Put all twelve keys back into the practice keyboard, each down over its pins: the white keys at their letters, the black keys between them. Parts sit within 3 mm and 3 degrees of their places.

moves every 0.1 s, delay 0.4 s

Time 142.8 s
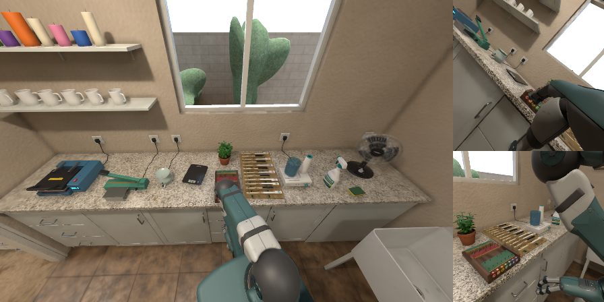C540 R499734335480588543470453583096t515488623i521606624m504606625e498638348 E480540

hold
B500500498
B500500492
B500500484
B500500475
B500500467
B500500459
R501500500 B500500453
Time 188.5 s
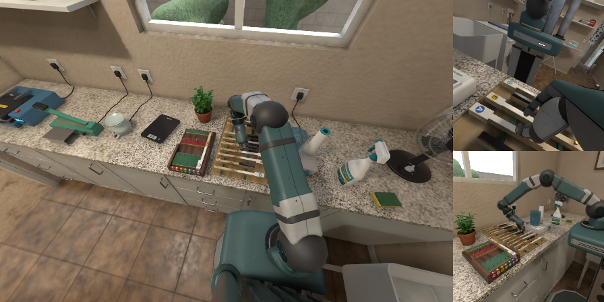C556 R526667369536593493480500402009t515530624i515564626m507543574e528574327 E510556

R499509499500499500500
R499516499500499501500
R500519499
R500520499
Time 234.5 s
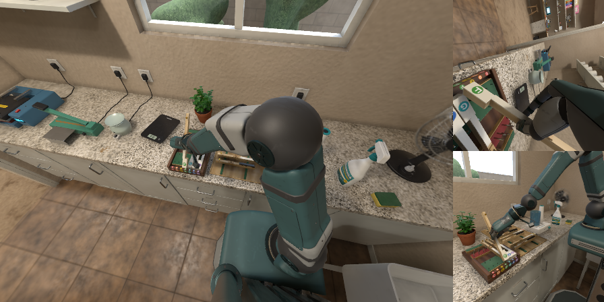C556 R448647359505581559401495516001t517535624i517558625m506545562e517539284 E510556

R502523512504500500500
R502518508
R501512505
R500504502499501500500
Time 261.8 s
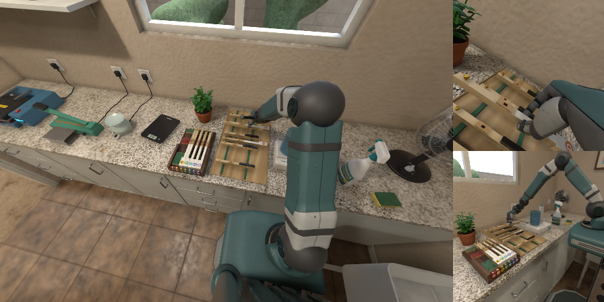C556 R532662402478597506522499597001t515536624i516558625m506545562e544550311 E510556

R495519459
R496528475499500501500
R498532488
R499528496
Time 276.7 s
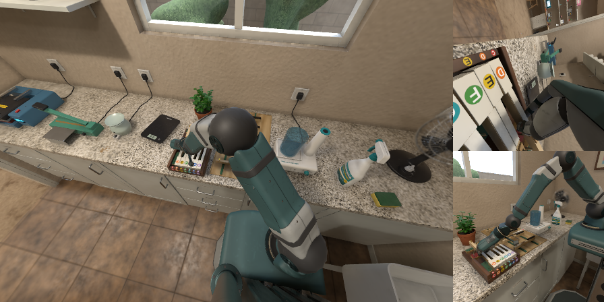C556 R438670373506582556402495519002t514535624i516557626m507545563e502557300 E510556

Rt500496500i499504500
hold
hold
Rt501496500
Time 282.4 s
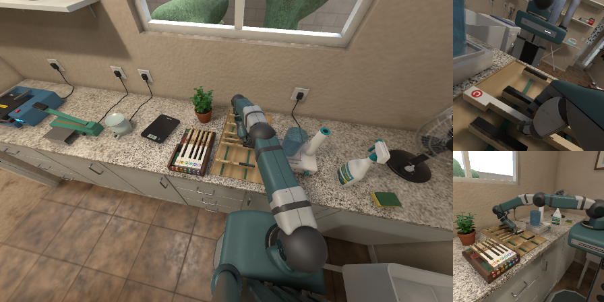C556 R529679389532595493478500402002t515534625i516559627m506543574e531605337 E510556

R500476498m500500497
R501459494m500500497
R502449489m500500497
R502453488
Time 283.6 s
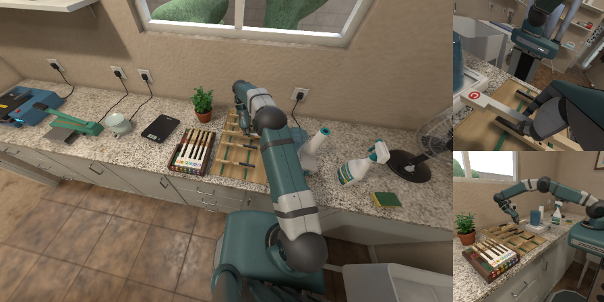C556 R529656384532595493478500402001t515534624i516557626m506544566e532583332 E510556

R469494500516506494500
R457492500522510493500
R449490499526513494500
R446489497528516497500
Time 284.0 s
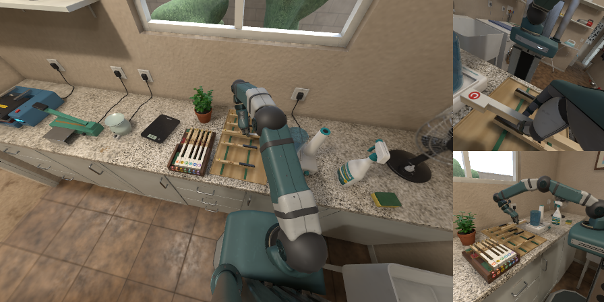C556 R527656384533594496477504403001t515534624i516557626m507544563e531582331 E510556

R445489495528517501500
R445489493527518504500
R444489491525519508500
R444489489524520511500
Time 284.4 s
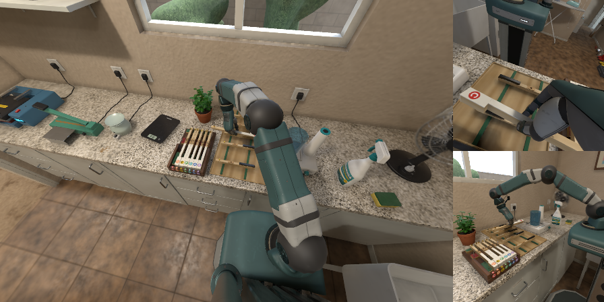C556 R509652384543588519465536414001t515534624i516557626m507545563e524570323 E510556

R444489486522520515500
R443488483520520518500
R443488480518519521500
R443488477515518524500
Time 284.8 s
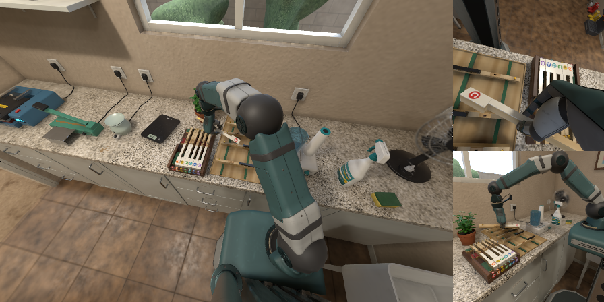C556 R486648382545580539442560445001t515534624i516557626m507545563e517557310 E510556

R443488474513518527500
R444488472510517529500
R447489470507514529500
R452490470504512528500
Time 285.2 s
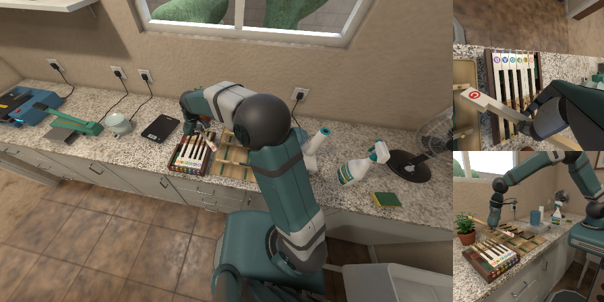C556 R463643375537579549416551481001t515534624i516557626m507545563e515547297 E510556

R464493476502508523500
R476495483501505516500
R488498491500502508500
hold
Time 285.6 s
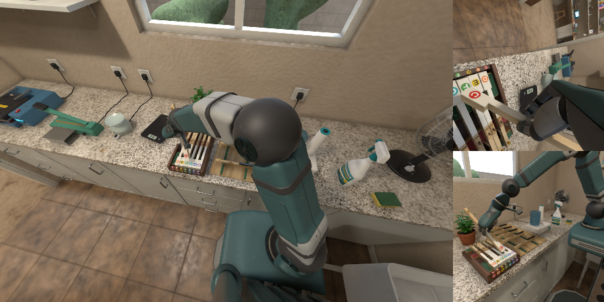C556 R440638365516583553401515506001t515534624i516557626m507545563e514542287 E510556

hold
hold
R500504499501499500500
R500509500502499500500
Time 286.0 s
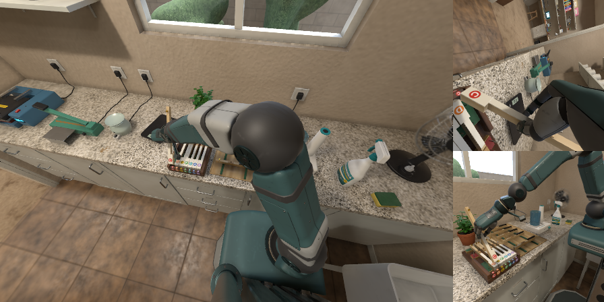C556 R431637359503585553401496513001t515534624i516557626m507545563e513541283 E510556

R500516503502499500500
R500521507503499500500
R501522512504499500500
R502522516504500500500
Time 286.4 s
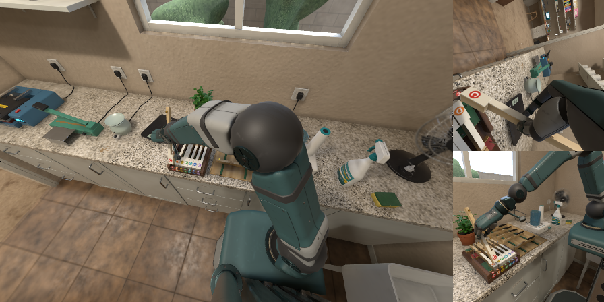C556 R431638359503584554401496512001t515534624i516557626m507545563e513541283 E510556

R503521519504500500500
R502522520505500500500
R502523519505500500500t502511497
R502524517504500499500
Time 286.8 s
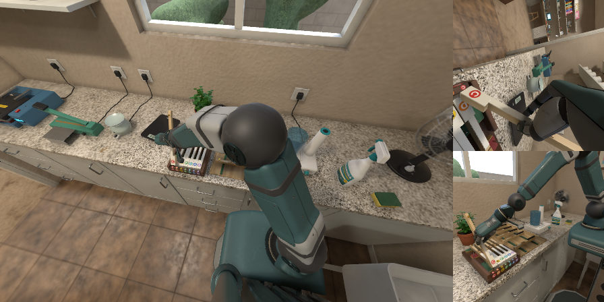C556 R431646362502582557401495511001t515534624i516557626m507545563e510544287 E510556

R502523515503500499500
R502522511503500500500
R501517507
R501511504
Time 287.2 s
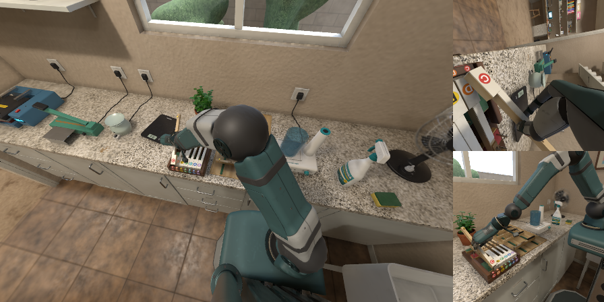C556 R432655370503578562401495510001t515534624i516557626m507545563e505550293 E510556

R500504502499501500500
R500499501497502500500
R499496500493504501500
R497496500490506502500
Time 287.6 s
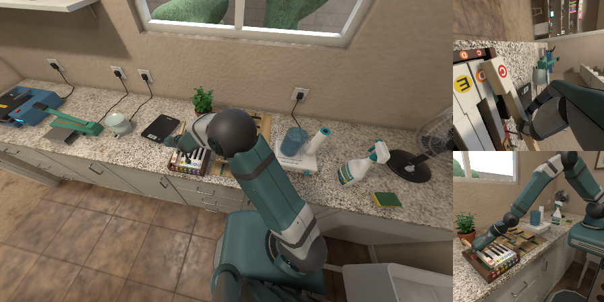C556 R432663375503576564401495510001t516534624i516557626m507545563e502556299 E510556

R497497500491506502500
R498499499493505501500
R499499499
R500499500498501500500
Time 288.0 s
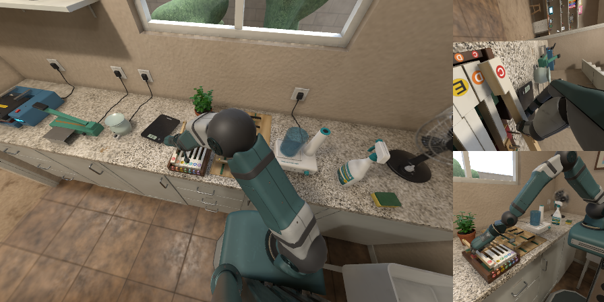C556 R432663375505581559401495515001t516534624i516557626m507545563e502557299 E510556

hold
hold
R501498500502499501500
R502496499504498501500
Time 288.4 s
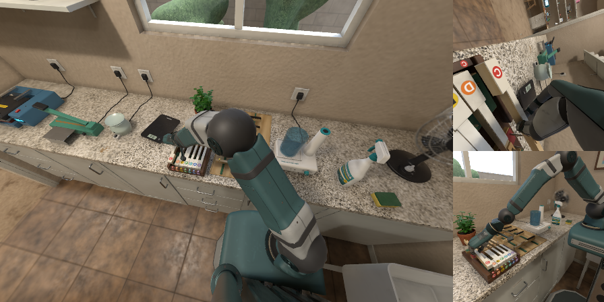C556 R431663374507585552402495521001t516534624i516557626m507545563e502557299 E510556

hold
R501500500501499500500
R500504501
R500507500
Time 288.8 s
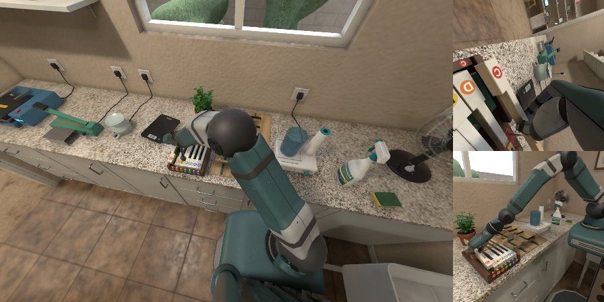C556 R431663374506585553402494520001t516534624i516557626m507545563e502557299 E510556

R500506499501499500500
R501503499502498500500
R501502500
R501503500501499500500
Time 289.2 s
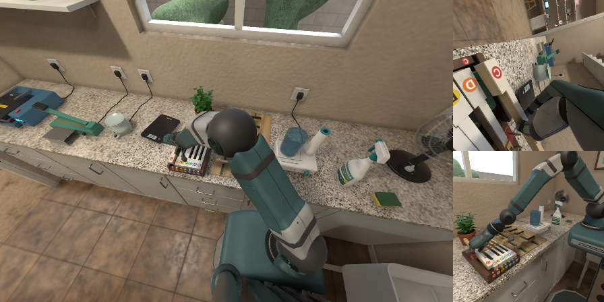C556 R431663374506584554402494519001t516534624i516557626m507545563e502557299 E510556

R500505500
R500505500
R500505500
R501505500
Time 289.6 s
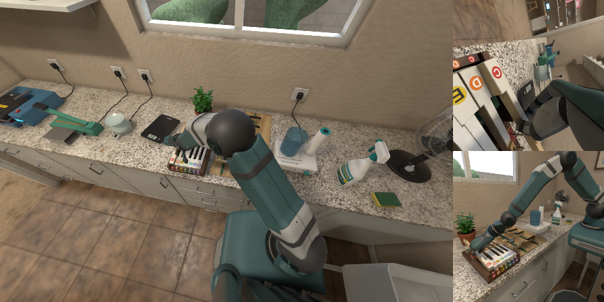C556 R432665374505583556402494517001t516534624i516557626m507545563e501557299 E510556

hold
hold
R500500499
hold
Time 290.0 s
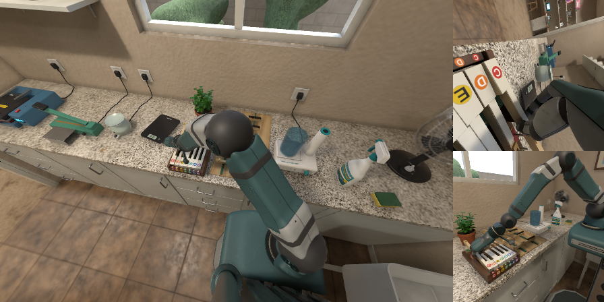C556 R432667374505582557402494517001t516534624i516557626m507545563e501559300 E510556

hold
hold
R500501500
R500503500
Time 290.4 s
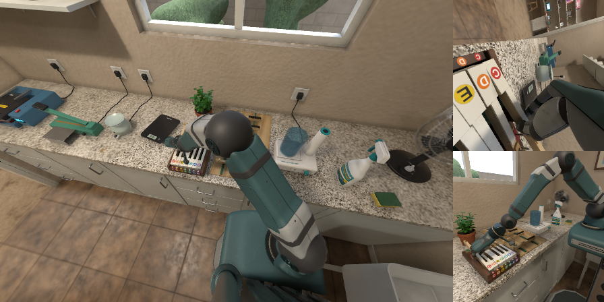C556 R432668374505582557402494517001t516534624i516557626m507545563e500559300 E510556

R500505500
R500506500
R500505499
R500503499t502508498i501492497
R500502499t500503499i500497499
Rt500499500i500501500
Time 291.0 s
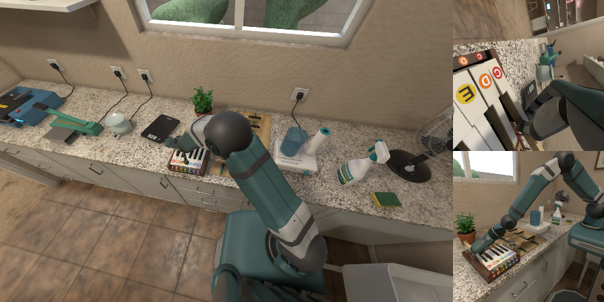C556 R432669374505582557402494517001t515534624i516557626m507545563e500560301 E510556

Rt500497500i500503500
Rt501496500i500504500
hold
hold
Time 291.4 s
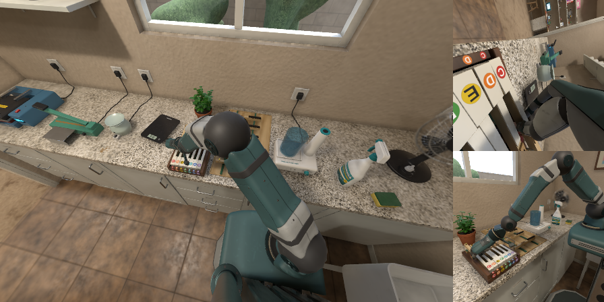C556 R432670374505582557402494517002t515534624i516557626m507545563e499561301 E510556

Rt500497500
R501499500
R501495500t500496500
R501488500t500495501i499503500m500500502
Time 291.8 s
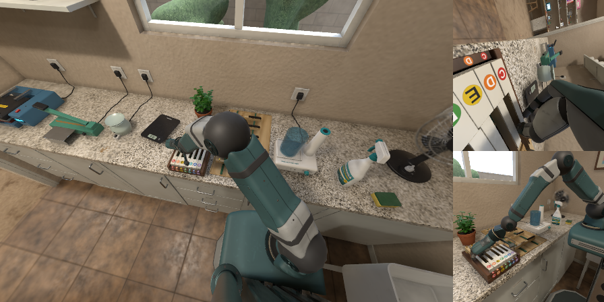C556 R431670374505582557402494517006t515531624i516561626m507545563e499561301 E510556

R501475500t500494501m500498504
R501466500t500501500i500502499m500499507
R501468500t500503500m500500504
R501476500m500500502
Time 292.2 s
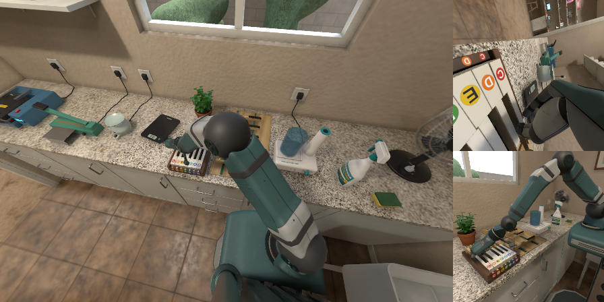C556 R432669374505582556402494517008t515530624i516562626m507545563e500560301 E510556

R500487500m500500502
hold
Rm500500502
Rm500500502
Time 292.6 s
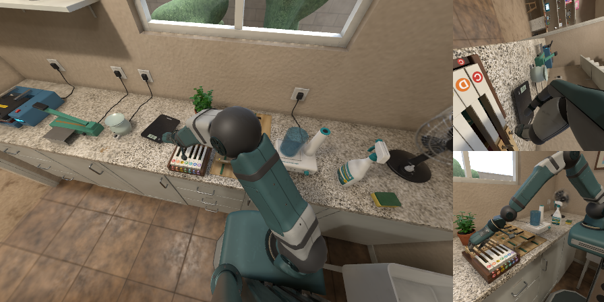C556 R432657374505582557402494517010t515529624i516564625m507544569e503554297 E510556

R502500501500500499500m500500502
R507500503499499495500m500500502
R515499506499497490500m499500502
R528499511497494483500
R539499514495490476500
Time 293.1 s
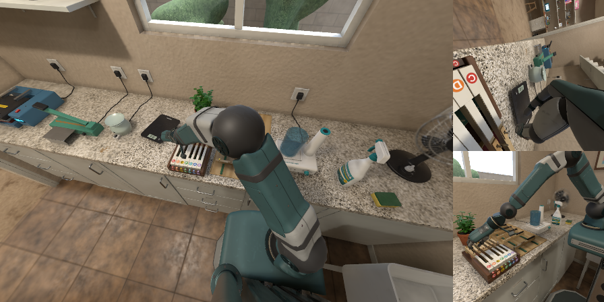C556 R432655374505582557402494517009t515530624i516564625m507543571e505552296 E510556

R547500516493487472500
R552500515490485472500
R554500514487484473500
R555499512485482475500
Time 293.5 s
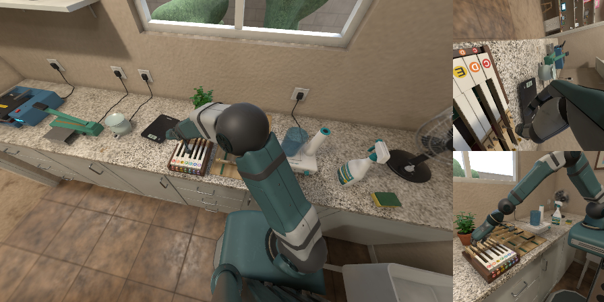C556 R440655377517582555401513511009t515530624i516564625m506543574e506552297 E510556

R555499510483481477500
R555499508480481480500
R554500506478481483500
R554500504477480486500
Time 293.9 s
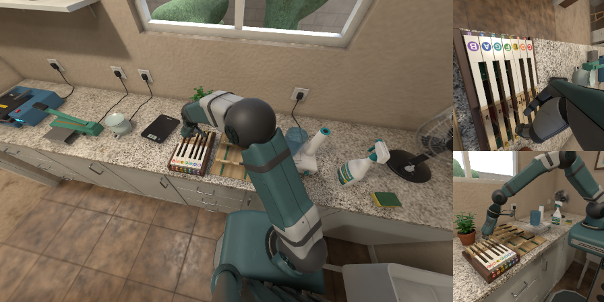C556 R462655383537579549414549485009t515530624i516564625m506543574e511553302 E510556

R553499501475481489500
R552499499473482492500
R551500497472482495500
R549500496472483499500
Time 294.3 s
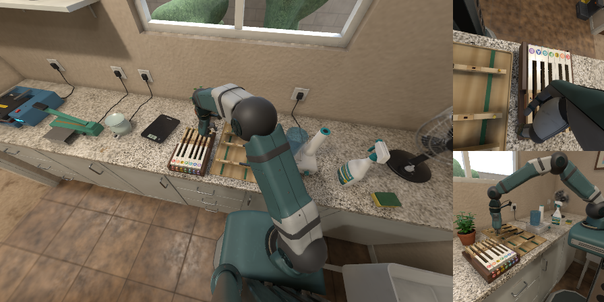C556 R484655385546580539439560449009t515530624i516564625m506543574e514558310 E510556

R546501494472485502500
R542505493472487504500
R532515493477490505500
R522524495484494504500
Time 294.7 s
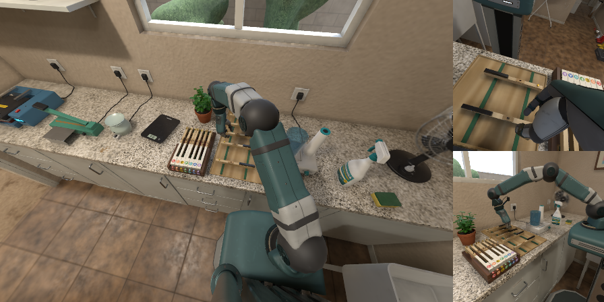C556 R506654384545587520462539416009t515530624i516564625m506543574e520567320 E510556

R511526496492497502500
R503522498497499501500
R499513499
hold
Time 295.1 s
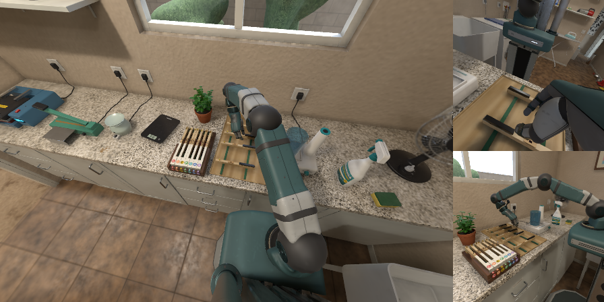C556 R522658381538592496477505403009t515530624i516564625m506543574e526579329 E510556

hold
hold
R500504500
R500509500
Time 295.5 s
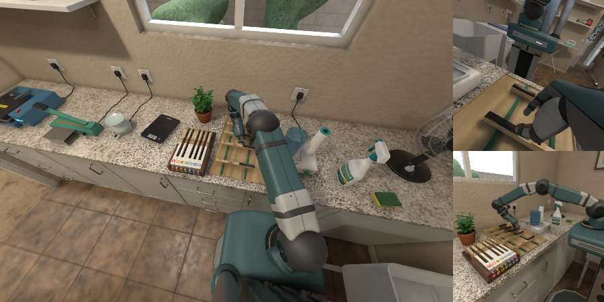C556 R523666380537593492478500402009t515530624i516564625m506543574e527586332 E510556

R500516499
R500520499
R500520500
R501517500
R501511500500500500500
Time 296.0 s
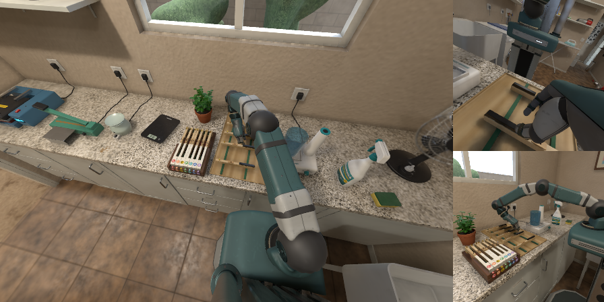C556 R523667380537593492478500402009t515530624i516564625m506543574e527587332 E510556

R500507500
hold
R500501500
Rt500505500i500497500
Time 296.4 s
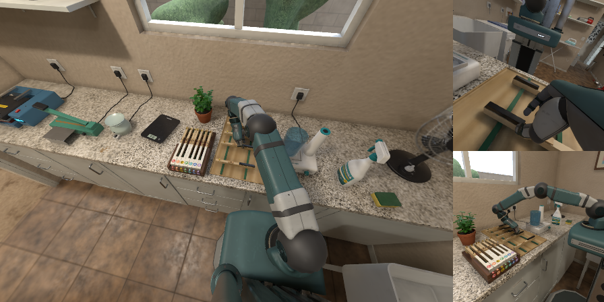C556 R523675380537593492478500402009t515530624i516564625m506543574e527592334 E510556

hold
Rt500505500i500497500
R500500500t500505500i500496500
Rt500505500i500496500
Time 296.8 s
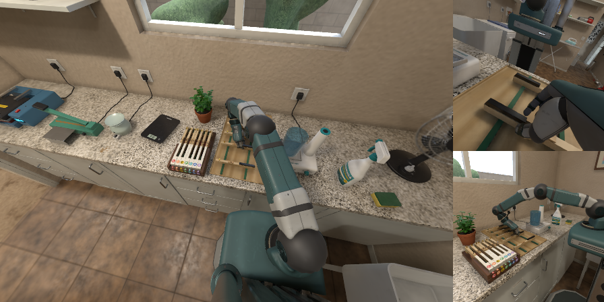C556 R523677380537593492478500402009t515530624i516564625m506543574e527593334 E510556

Rt500505500i500496500
Rt500502499i500499499
Rt500506498i501495498m500500499
Rt500509496i501491497m501500497
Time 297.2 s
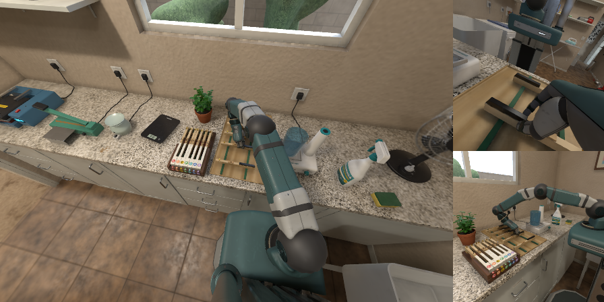C556 R523677380537593492478500402002t516535625i516561625m506543574e527593334 E510556

Rt500510496
R500498500i501491497m500500497
R500490500t501510497m500500497
R500480500m500500497
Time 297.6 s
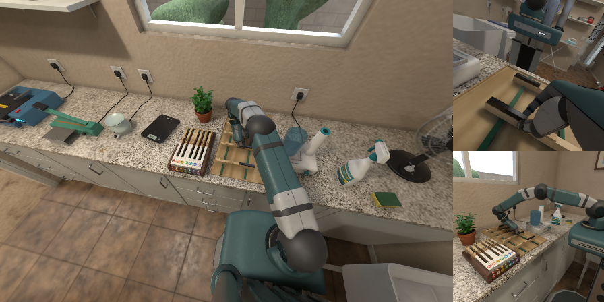C556 R523677380537593492478500402000t516537625i516560625m506543574e527593334 E510556

R500465500m500500497
R500454500
R500458499m500500497
R501471499
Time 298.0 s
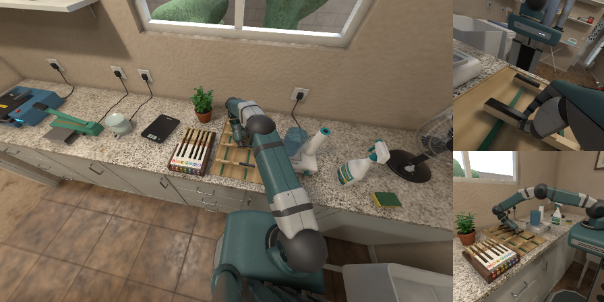C556 R523676380537593492478500402000t515538624i516559625m506544570e527592334 E510556

R501485500
Rt502510497m500501497
hold
hold
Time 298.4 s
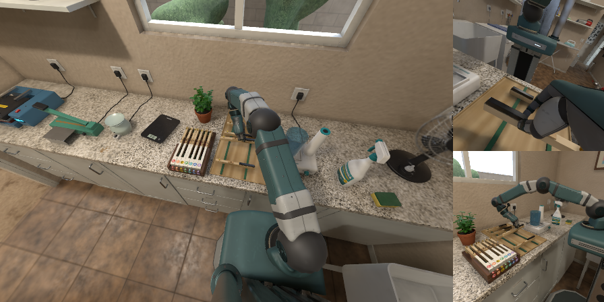C556 R523660380537593492478501402000t515538624i516559625m506544567e527583331 E510556

R493499500504501498500
R484498500509503497500
R471496500517506495500
R460494499523510494500
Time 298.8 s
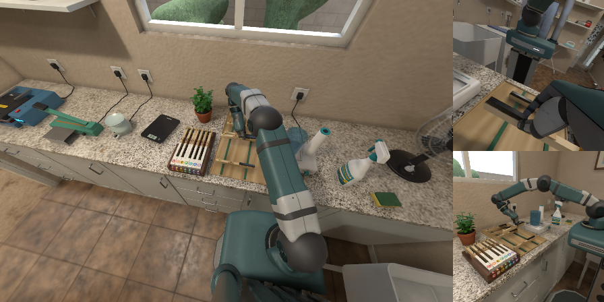C556 R523656380537593492478500402000t515538624i516559625m507545563e528581330 E510556

R453492498528513496500
R450492497529515499500
R450493495529516503500
R450493494528517506500
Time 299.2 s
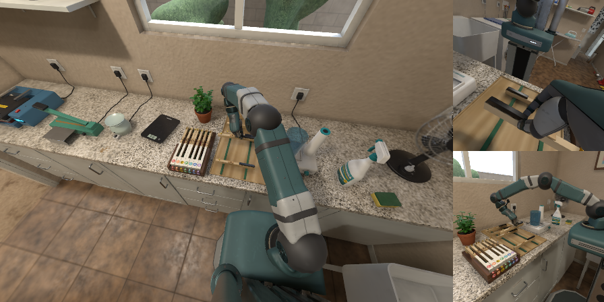C556 R517655380541591502474513404000t515538624i516559625m507545563e524576327 E510556

R450492492526518510500
R449492490524518513500
R449492487522518516500
R448492485520518519500
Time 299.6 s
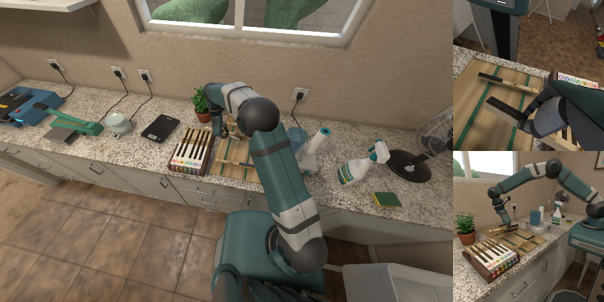C556 R496652380547584528457549424000t515538624i516559625m507545563e517562315 E510556

R447492482518518522500
R447492479516518525500
R447492476513517528500
R448492474511515530500
